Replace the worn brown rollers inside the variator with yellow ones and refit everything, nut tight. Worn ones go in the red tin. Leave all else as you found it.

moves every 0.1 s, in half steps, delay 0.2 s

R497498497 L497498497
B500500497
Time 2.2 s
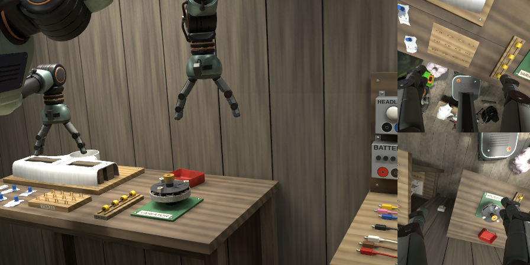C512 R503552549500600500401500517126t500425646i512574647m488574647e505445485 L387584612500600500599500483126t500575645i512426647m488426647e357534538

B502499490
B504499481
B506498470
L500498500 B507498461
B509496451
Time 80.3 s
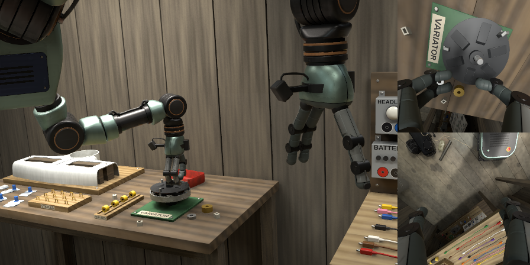C512 R544552416500600500461500592126t500425646i512574647m488574647e492445380 L478611593500600500527500596036t500527629i512474631m488474631e404560562

L487520510
L495520502
L498512499
L498506499
L498502499
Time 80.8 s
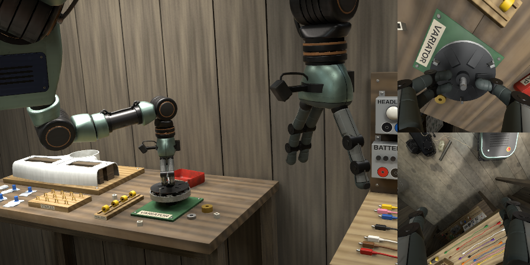C512 R544552416500600500461500592126t500425646i512574647m488574647e492445380 L470614601500600500498500600036t500527629i512474631m488474631e398559566

hold
hold
Lt500495500i500506499m500505499
hold
Lm500505500
Lt500498500i500505500m500505500
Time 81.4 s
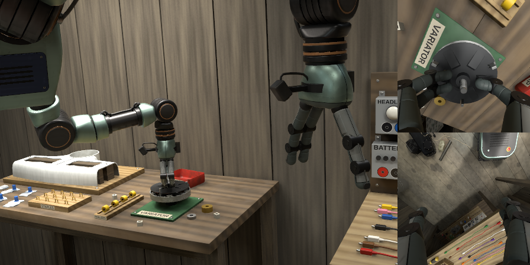C512 R544552416500600500461500592126t500425646i512574647m488574647e492445380 L470615601500600500498500600034t500526629i512475631m488475631e398559566

Lt500498500i500505500m500505500
Lt500498500i500505500m500505500
Lt500497500i500505500m500505500
Lt500496500i500505500m500505500
Lt500496500i500502500m500505500
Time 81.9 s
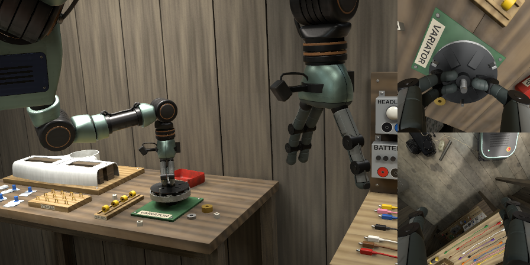C512 R544552416500600500461500592126t500425646i512574647m488574647e492445380 L470615601500600500498500600021t500521629i512483630m488483630e398559566

Lt500501500m500501500
Lt500495496i500504497m500504497
Lt500489493i500509495m500508495
hold
Lt500489495i500510496m500510495
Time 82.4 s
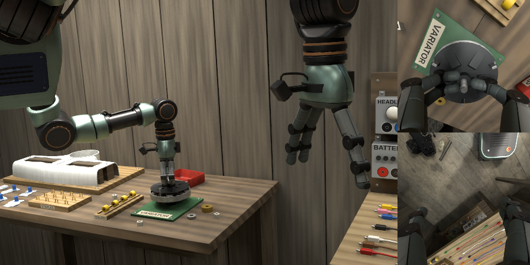C512 R544552416500600500461500592126t500425646i512574647m488574647e492445380 L471615600500600500498500600016t500519630i512486631m488486631e398559566

L498496499
L498492499t500488494
L497486501i500510495m500511494
L497476501i500511494
L498468499t500488493m500512493
L498462499t500486492i500512493m500513492
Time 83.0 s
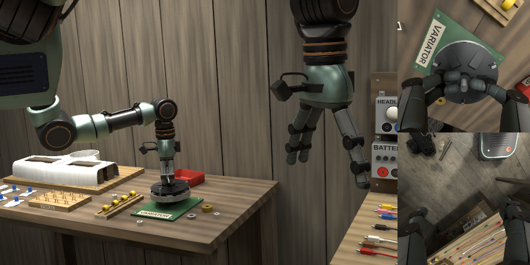C512 R544552416500600500461500592126t500425646i512574647m488574647e492445380 L470614601500600500498500600014t500518629i512487631m488486631e398559566

L497462503
L496462505t500485491i500513492m500514491
L488468515i500514492
L476476534
L462492554
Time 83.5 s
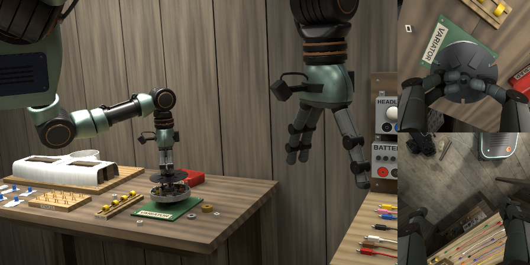C512 R544552416500600500461500592126t500425646i512574647m488574647e492445380 L470606601500600500498500600014t500517629i512487631m488486631e398558569

L450504573
L443516585
L441528591
L442542587
L444552581
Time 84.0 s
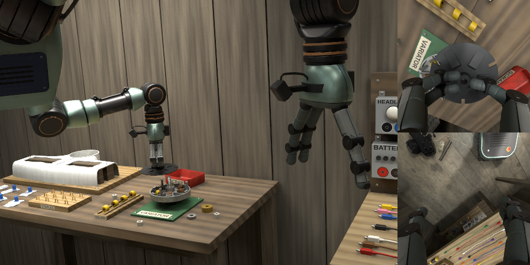C512 R544552416500600500461500592126t500425646i512574647m488574647e492445380 L461605616500600500498500600014t500517629i512487631m488486631e389551581

L448560576
L453560570
L459558561
L468550543
L479540526
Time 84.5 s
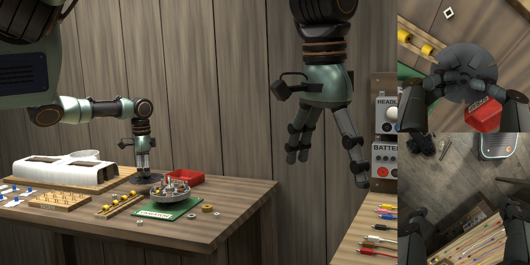C512 R544552416500600500461500592126t500425646i512574647m488574647e492445380 L447619637500600500498500600014t500517629i512487631m488486631e387545587

L489528511
L497516501
L500508500
L498502499
hold
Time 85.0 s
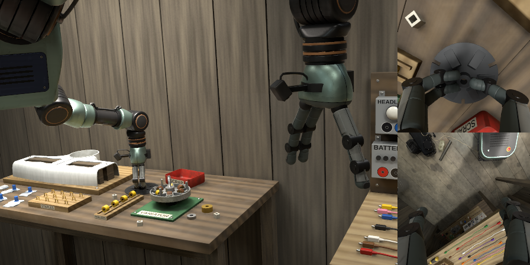C512 R544552417500600500461500592126t500425646i512574647m488574647e492445380 L442629644500600500498500600014t500517629i512487631m488486631e392545588

hold
L498500499t500492496i500507496m500508496
L498500499500502500500t500501500i500501500m500501500
L499500497500504500500t500502500i500499500m500498500
Lt500503500i500497500m500497500
L499496497t500504500i500495500m500495500
